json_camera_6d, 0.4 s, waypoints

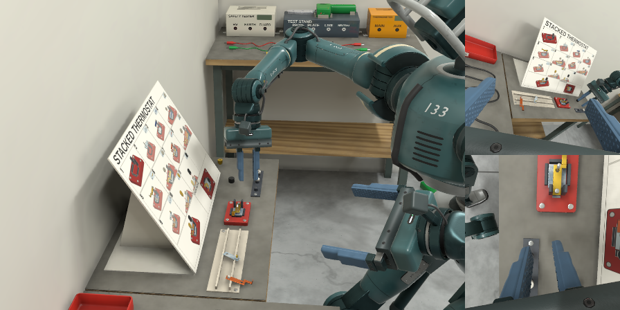R 39 50 1423, 2 98 20, -99 5 -13, 25. L 170 98 860, -77 -5 63, 48 -71 53, 110. Base. Camera 754, -2 -89 -46
{"right": {"position": [0.039, 0.050, 1.423], "rotation": [0.134, 0.200, -0.971, -0.991, 0.046, -0.128], "gripper": 0.025}, "left": {"position": [0.170, 0.098, 0.860], "rotation": [-0.419, -0.707, -0.569, 0.475, -0.705, 0.526], "gripper": 0.110}, "base": [0.000, 0.000, 0.000]}

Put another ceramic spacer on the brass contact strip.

{"right": {"position": [0.058, 0.025, 1.493], "rotation": [0.327, 0.360, -0.874, -0.944, 0.153, -0.291], "gripper": 0.025}, "left": {"position": [0.170, 0.098, 0.859], "rotation": [-0.420, -0.707, -0.569, 0.475, -0.705, 0.526], "gripper": 0.110}, "base": [0.000, 0.000, 0.000]}
